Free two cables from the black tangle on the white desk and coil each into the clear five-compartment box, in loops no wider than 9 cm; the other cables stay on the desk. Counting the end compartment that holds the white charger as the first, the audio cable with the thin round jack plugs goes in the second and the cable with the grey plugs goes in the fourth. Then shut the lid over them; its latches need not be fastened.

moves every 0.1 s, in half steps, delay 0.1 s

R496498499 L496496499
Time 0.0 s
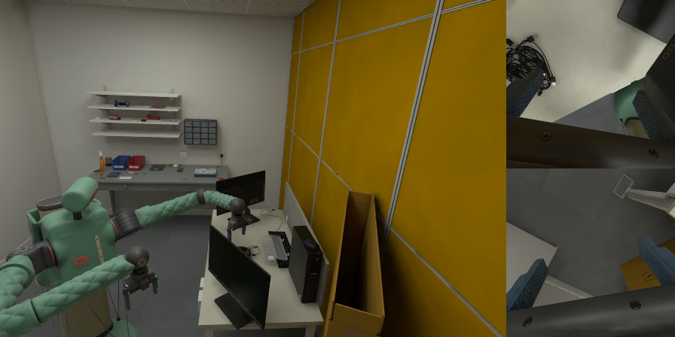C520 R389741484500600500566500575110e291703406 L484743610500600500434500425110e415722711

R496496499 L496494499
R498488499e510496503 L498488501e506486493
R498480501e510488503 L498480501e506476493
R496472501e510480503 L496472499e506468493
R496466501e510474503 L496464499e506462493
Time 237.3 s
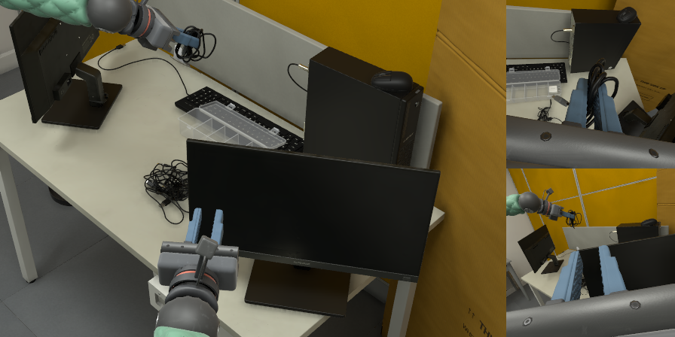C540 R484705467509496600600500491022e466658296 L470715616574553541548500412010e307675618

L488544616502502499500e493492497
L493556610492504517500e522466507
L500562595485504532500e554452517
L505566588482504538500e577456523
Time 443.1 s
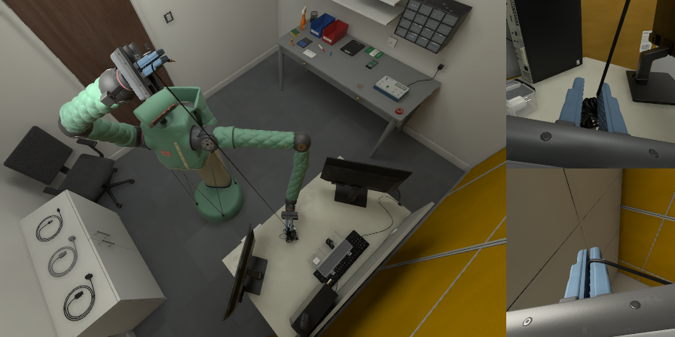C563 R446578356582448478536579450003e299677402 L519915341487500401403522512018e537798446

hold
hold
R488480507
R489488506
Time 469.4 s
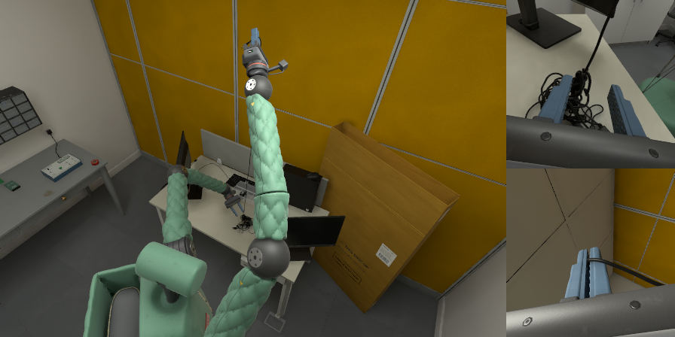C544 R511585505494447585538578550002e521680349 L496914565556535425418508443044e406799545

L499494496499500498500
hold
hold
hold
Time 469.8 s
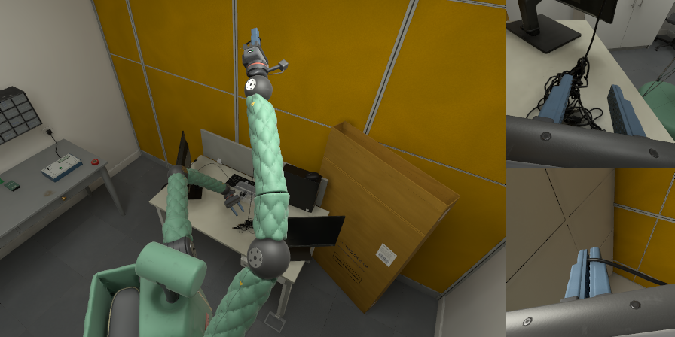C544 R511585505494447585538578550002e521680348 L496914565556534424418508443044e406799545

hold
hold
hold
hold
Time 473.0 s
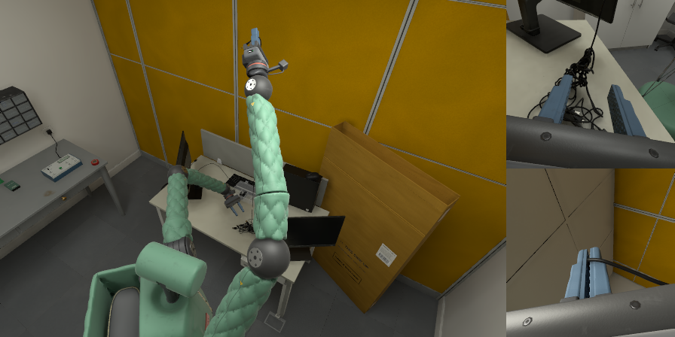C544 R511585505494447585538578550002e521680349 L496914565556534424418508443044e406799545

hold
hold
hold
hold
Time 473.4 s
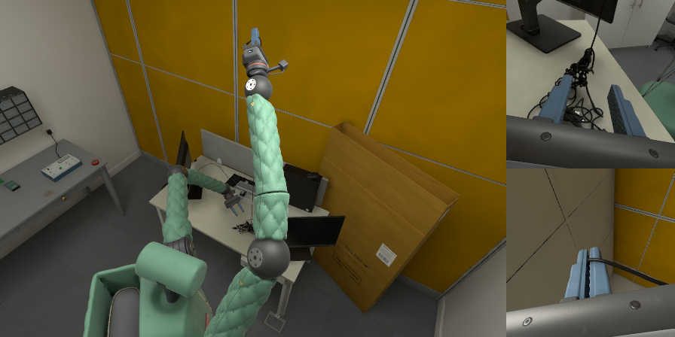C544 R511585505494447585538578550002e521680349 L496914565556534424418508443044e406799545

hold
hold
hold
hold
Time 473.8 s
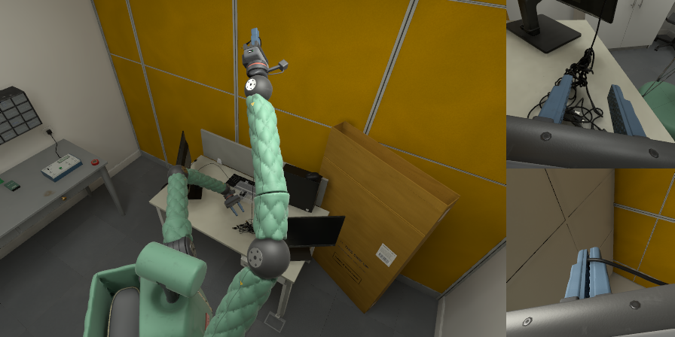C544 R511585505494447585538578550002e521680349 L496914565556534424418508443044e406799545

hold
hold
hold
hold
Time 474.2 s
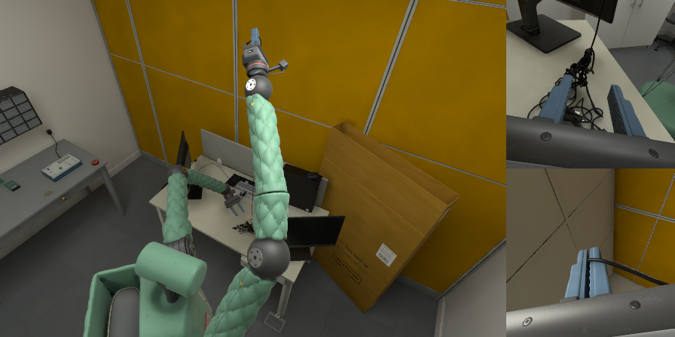C544 R511585505494447585538578550002e521680349 L496914565556534424418508443044e406799545

hold
hold
hold
hold
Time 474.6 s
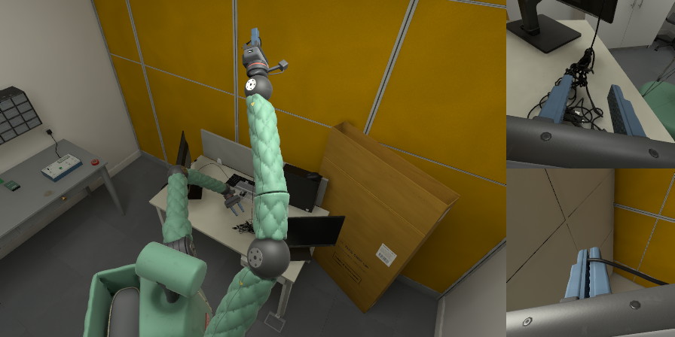C544 R511585505494447585538578550002e521680349 L496914565556534424418508443044e406799545

hold
hold
hold
hold
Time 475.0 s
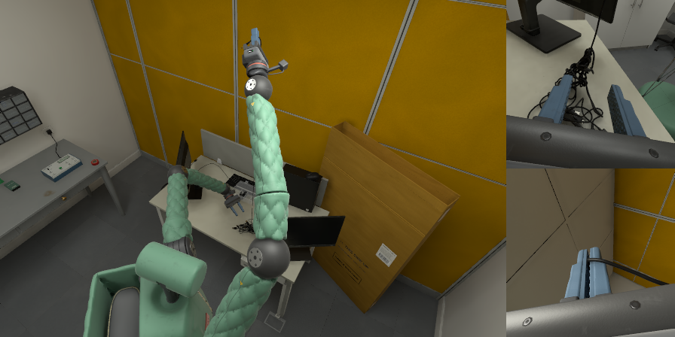C544 R511585505494447585538578550002e521680349 L496914565556534424418508443044e406799545

hold
hold
hold
hold
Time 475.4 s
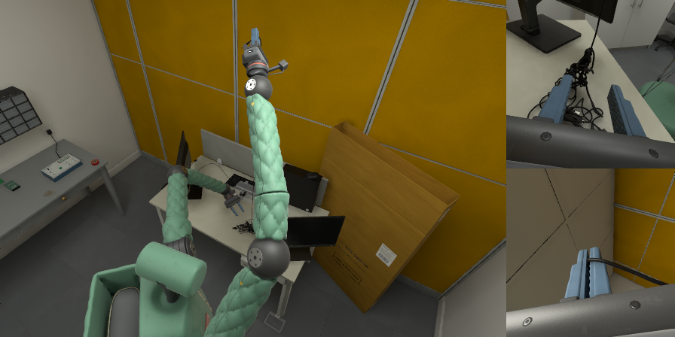C544 R511585505494447585538578550002e521680349 L496914565556534424418508443044e406799545

hold
hold
hold
hold
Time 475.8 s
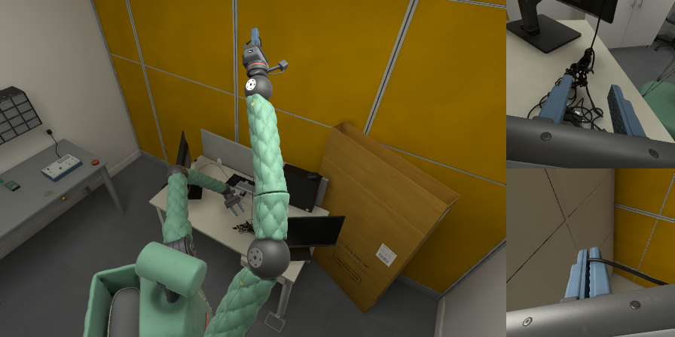C544 R511585505494447585538578550002e521680349 L496914565556534424418508443044e406799545

hold
hold
hold
hold
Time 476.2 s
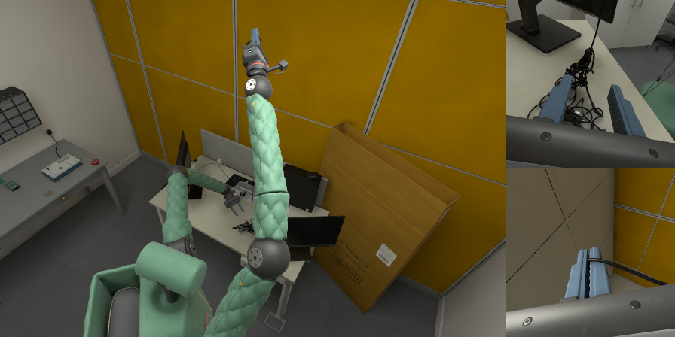C544 R511585505494447585538578550002e521680349 L496914565556534424418508443044e406799545

hold
hold
hold
hold
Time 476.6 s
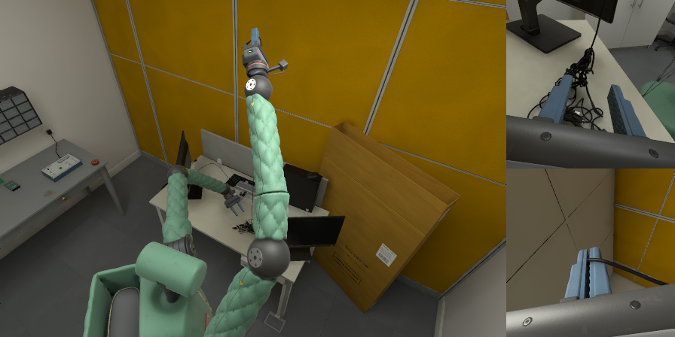C544 R511585505494447585538578550002e521680349 L496914565556534424418508443044e406799545

hold
hold
hold
hold
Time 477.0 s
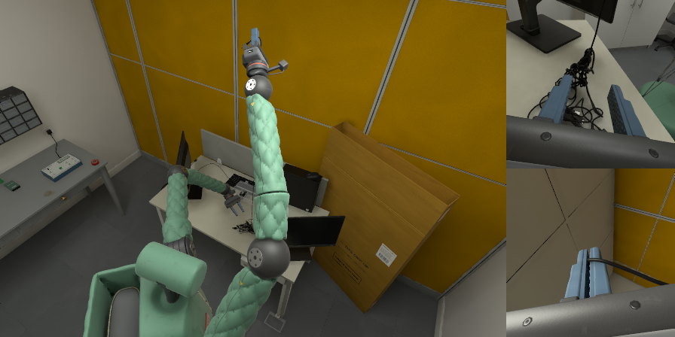C544 R511585505494447585538578550002e521680349 L496914565556534424418508443044e406799545

hold
hold
hold
hold
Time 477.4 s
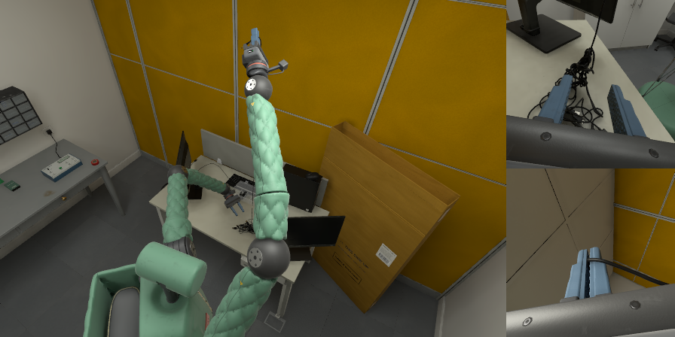C544 R511585505494447585538578550002e521680349 L496914565556534424418508443044e406799545

hold
hold
hold
L502494493500500500496
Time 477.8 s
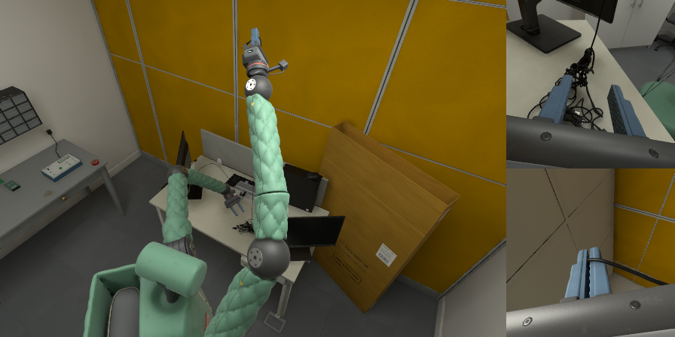C544 R511585505494447585538578550002e521680349 L496914565556534424418508443044e406799545

L518488468506500504500
L537480442511498507492
L546474428512496509500
L546474428512496509497
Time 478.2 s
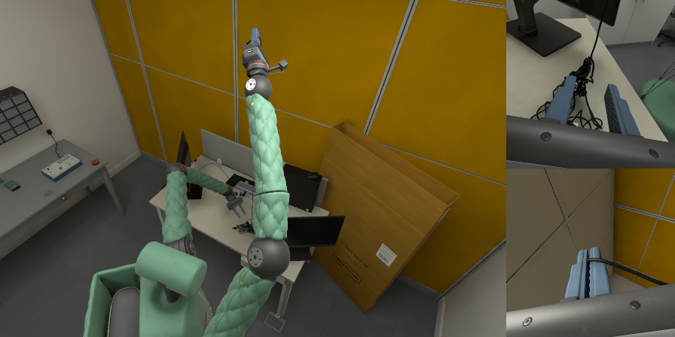C544 R511585505494447585538578550002e521680348 L503911556555541427419508442036e404792545

L545478431512498509500
L543484436511498507495
L539498443508498504500
L535508449503498501495
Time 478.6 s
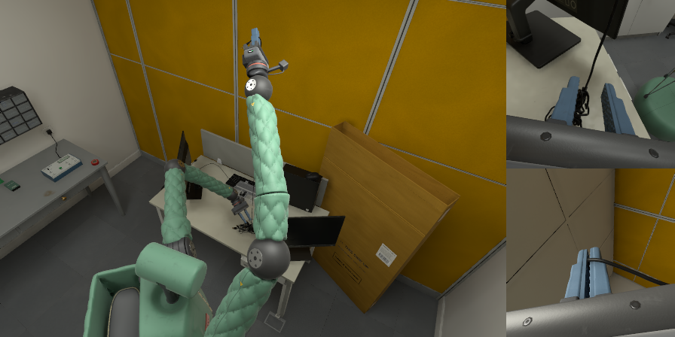C544 R511585505494447585538578551002e521680349 L512908543554548431419508441028e403788545

L529516458500500500500
L525518463500500500495
L519516470
L513510478502500499493
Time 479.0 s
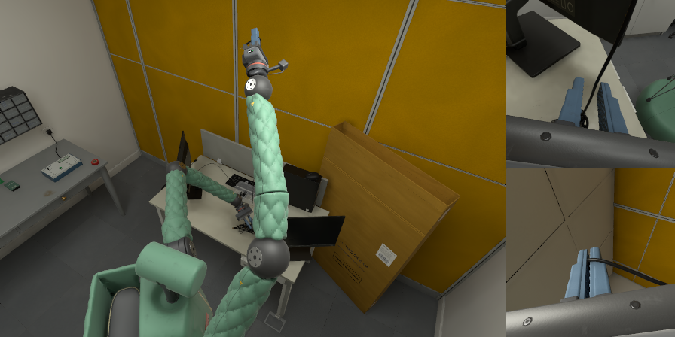C544 R511585505494448585538578550002e520680349 L518912535554549432419508441018e404792545

L508508487
L502508493500500500500
L497512499
L497518503
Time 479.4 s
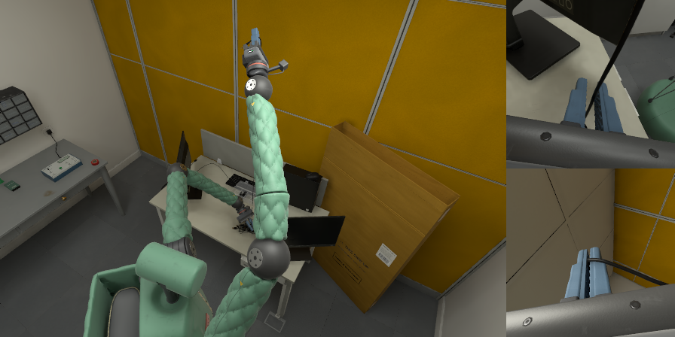C544 R511585505494447585538578551002e520680349 L520916533554549432419508441011e406796545

L498522505
L498524507
R498494488 L497514503
R500490481 L497502499
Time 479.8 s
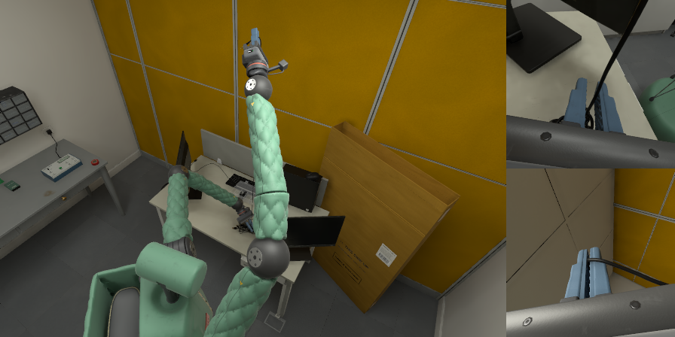C544 R511585505494448585538578550002e520680349 L520921535554549432419508441011e407800545

R498488477
R498488477
R499488479
R500488481
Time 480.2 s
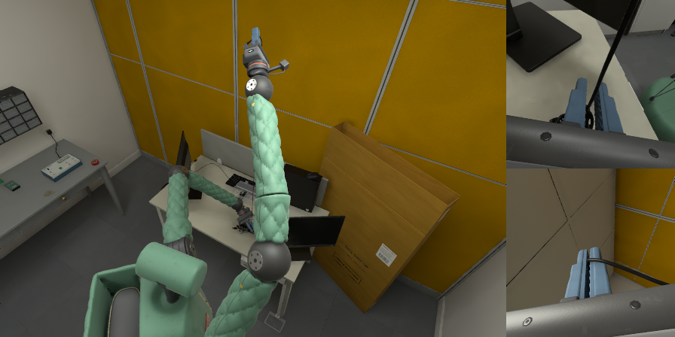C544 R512583502494447585538578551002e521679346 L520920534554549432419508441011e407800545

R498490484
R500488483
R500486481
R501486478
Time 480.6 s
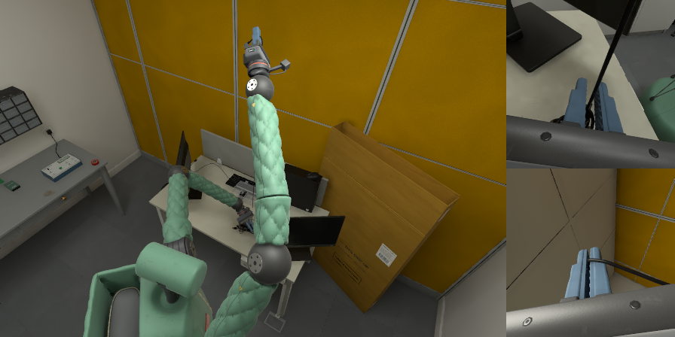C544 R512582499495448585538578550002e521678344 L520920535554549432419508441011e407800545

R500486477
R499486479
hold
hold
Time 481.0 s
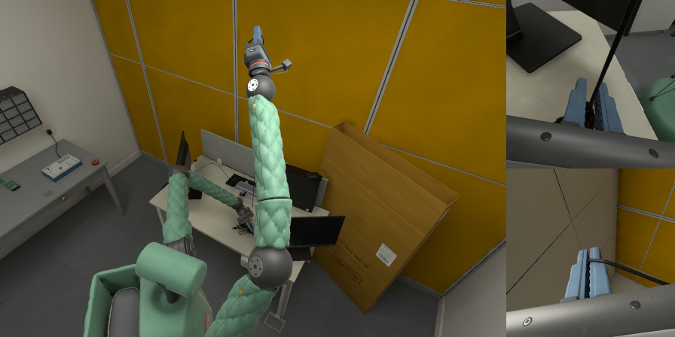C544 R513580496495447585537578551002e521677341 L520920534554549432419508441012e407800545

R497494497
hold
hold
hold
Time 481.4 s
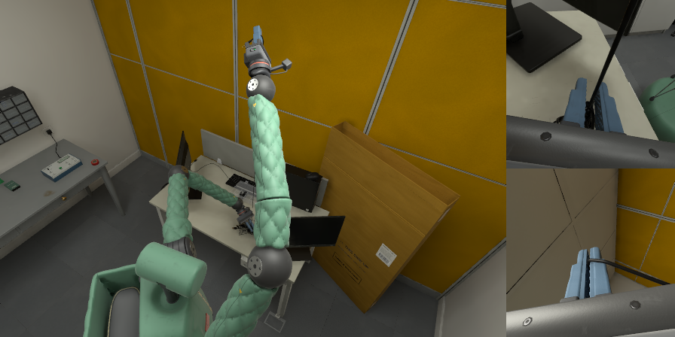C544 R513581497495447585537578551002e521677341 L520920535554549432419508441012e407800545

hold
R496506495
R495520498
R498528501
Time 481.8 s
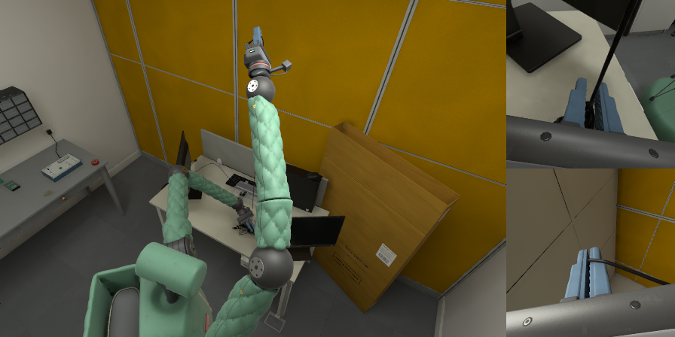C544 R513583496495447585538578551002e523678340 L520920534554549432419508441012e407800545

R499528503 L499498498500500500494
R496522501
R495516498
L497496497
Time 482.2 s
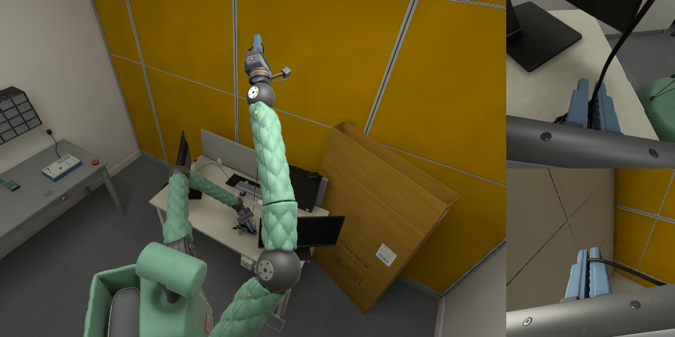C544 R513588498495447585538578550002e526680340 L520921535554549432419508441008e407800545

hold
hold
hold
hold
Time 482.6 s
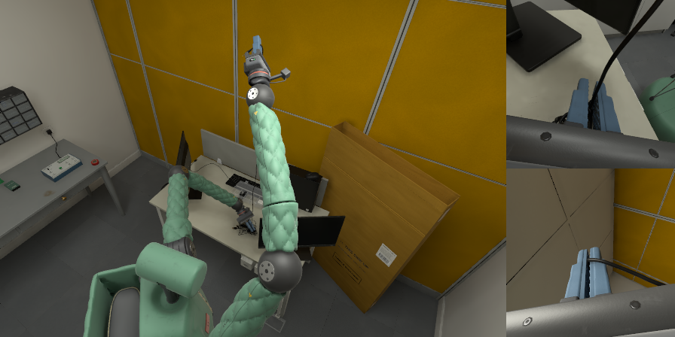C544 R513588497494447585538578551002e527680340 L519921534554549432419508441008e407800545

hold
R498492494 L499496498
R497486492
R495484491
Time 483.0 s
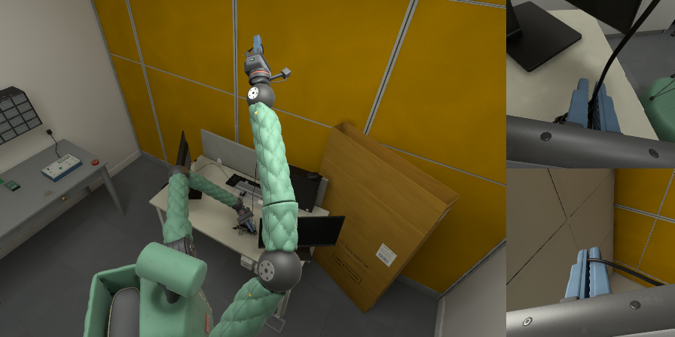C544 R513587498494448585538578550002e527680340 L520921535554549432419508441008e407800545

R497482491
R497484491
R497486492
R498488494
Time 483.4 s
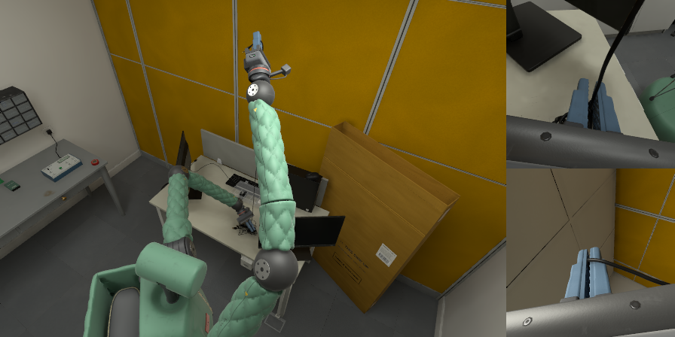C544 R513585497494447585538578551002e525679340 L520921535554549432419508441008e407800545

R498486494
R497486492
R497488491
R495488491
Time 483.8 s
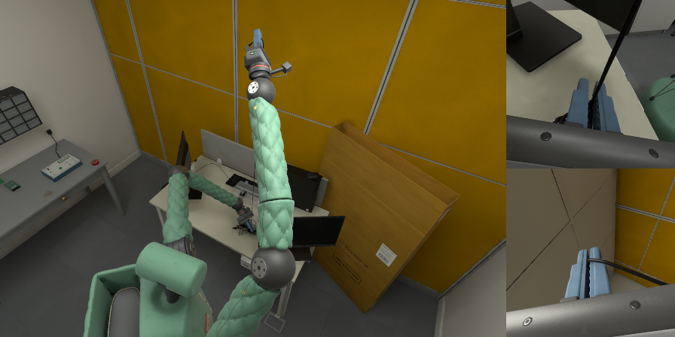C544 R513583497494448585538578550002e523678341 L520920535554549432419508441008e407800545

R497488491
R497490492
hold
hold
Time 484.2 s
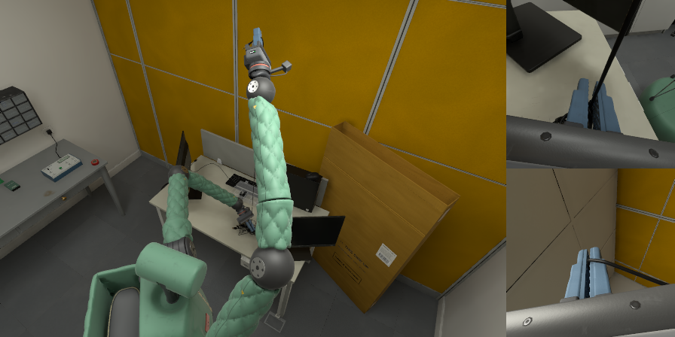C544 R513582496495447585538578551002e522677341 L520920535554549432419508441008e407800545

hold
hold
hold
hold
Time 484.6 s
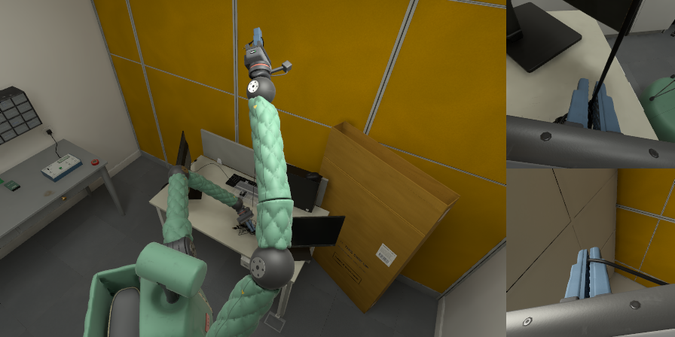C544 R513582497495447585537578551002e522677341 L520920535554549432419508441008e407800545

hold
hold
hold
hold
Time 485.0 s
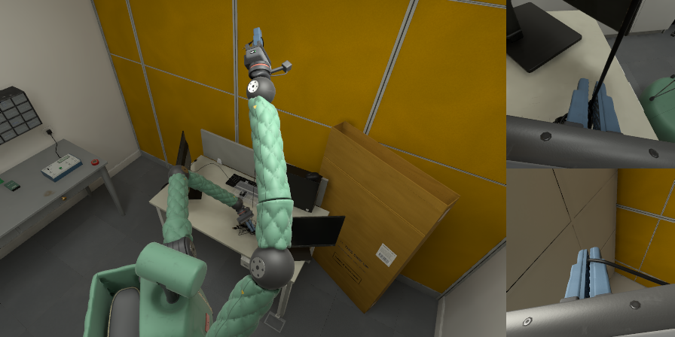C544 R513582496495447585537578551002e522677341 L520920535554549432419508441008e407800545

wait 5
L499496496
hold
hold
hold
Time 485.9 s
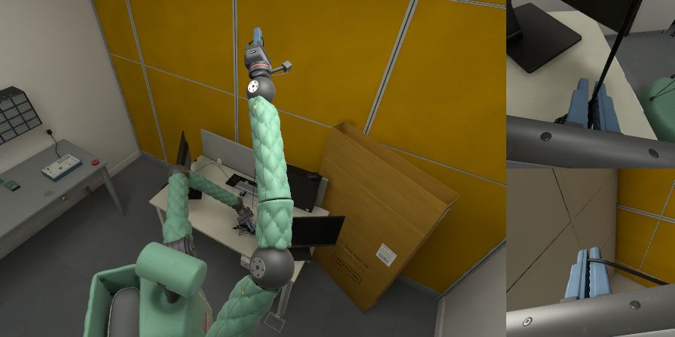C544 R513582496495447585538578551002e522677341 L520920534554549432419508441008e407800545

hold
L497500499500500500504
hold
hold
L497496497500500500497
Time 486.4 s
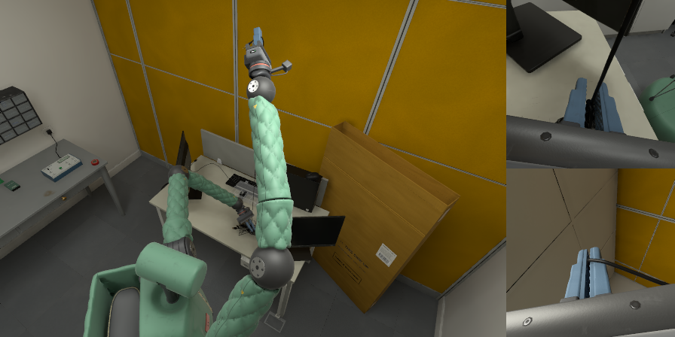C544 R513582496495447585538578551002e522677341 L520920535554549432419508441012e407800545

R497494491
R497492486 L499498498
R500492481 L499498498
R501490478
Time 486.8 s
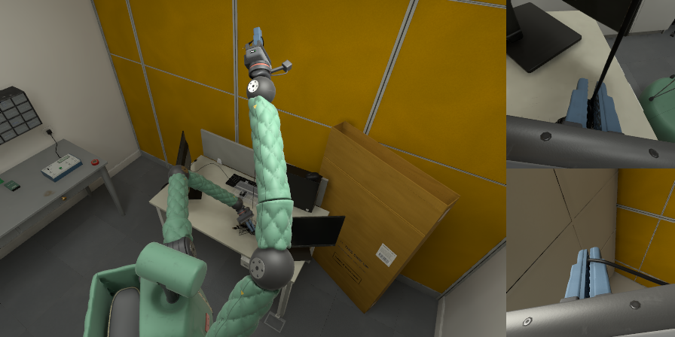C544 R513581495495447585538578551002e522677339 L520920535554549432419508441009e407800545

R503488478
R501488478 L499498496500500500505
R499488479
R500488481
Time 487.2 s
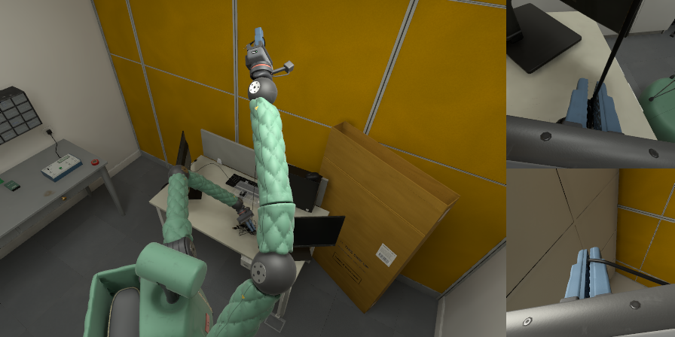C544 R514580492495447585537578551002e523676336 L520920534554549432419508441014e407800545

R500488481 L497500499502500499496
R499488479
R501488478 L497500499500500500496
R501488478
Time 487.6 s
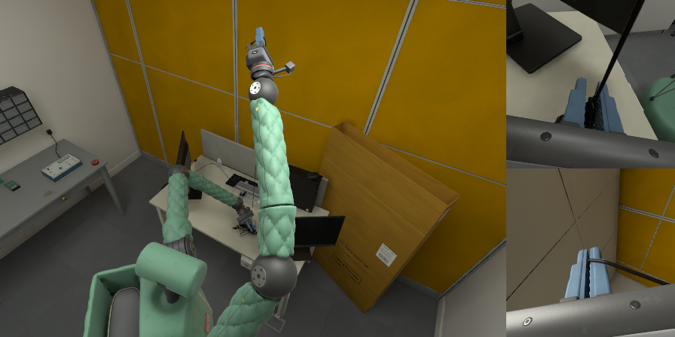C544 R515579489495447585537578551002e523675333 L520919535554549432419508442012e407799545

R499486479
R499486479
R498486482 L497504497
R498488488 L497504497
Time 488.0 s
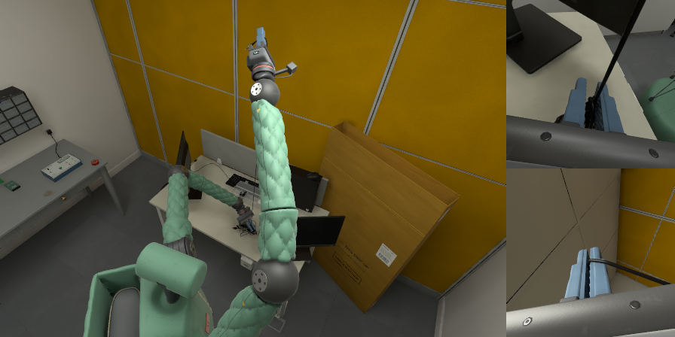C544 R515578486495447585537578551002e523675331 L520919535554549432419508441012e407799545

hold
hold
hold
hold
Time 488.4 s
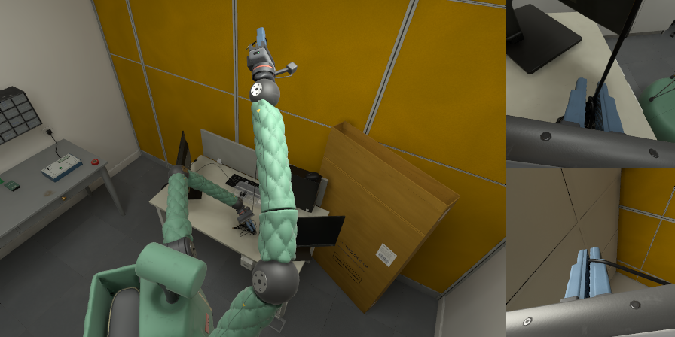C544 R515578486495447585537578551002e524674330 L520919535554549432419508441012e407799545

hold
hold
L499496496
hold
L497500499
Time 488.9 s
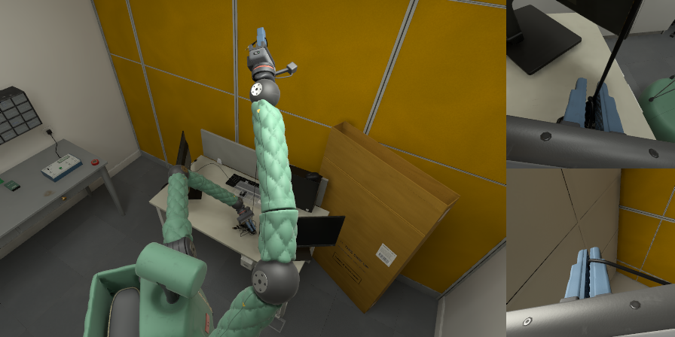C544 R516578486495447585537578551002e524674330 L520918534554549432419508441012e406799545

hold
L497502499500500500503
hold
R497492492
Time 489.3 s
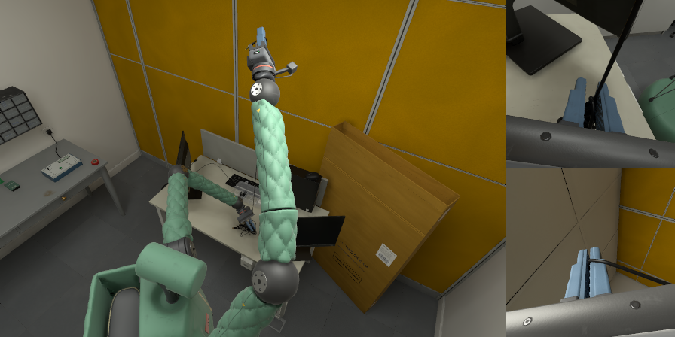C544 R515578486495447585537578551002e523674330 L520918535554549431419508441015e406799545

R498490488 L497504497
R500488481
R501486478
R500486477
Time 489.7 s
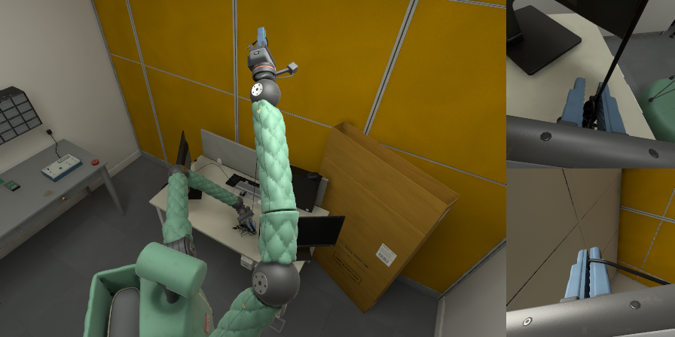C544 R516577484495447585537578551002e524674328 L520918534554548431419508441015e406799545

R499486479
R500478481
R500476481
R499480479
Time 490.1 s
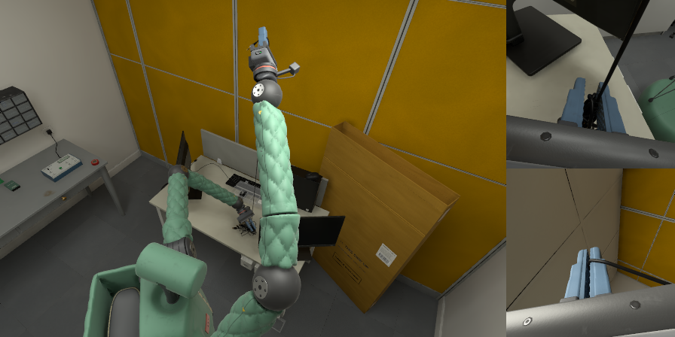C544 R517576481495447585537578551002e523673326 L520918534554548431419508441015e406799545

R500482477
R503486478
R500492483
R500492483
